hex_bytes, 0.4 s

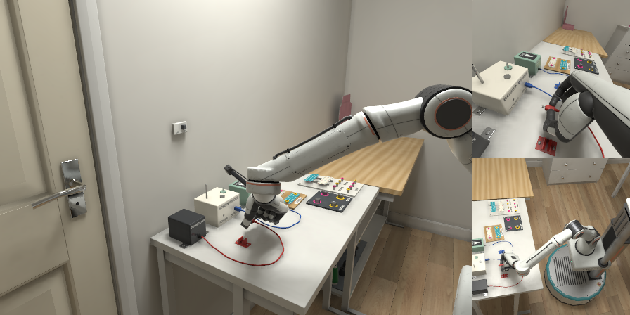R 41 491 893, -35 90 27, 60 0 80, 0, tips 24 50 154, 26 79 156, 9 64 89, -14 60 80, -31 60 72. Base. Camera 528, 0 28 96, 100 2 0

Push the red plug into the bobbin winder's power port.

A507CF98E7EC808823FFF8048108007FD7E17FC800800800800800800800800800800800800
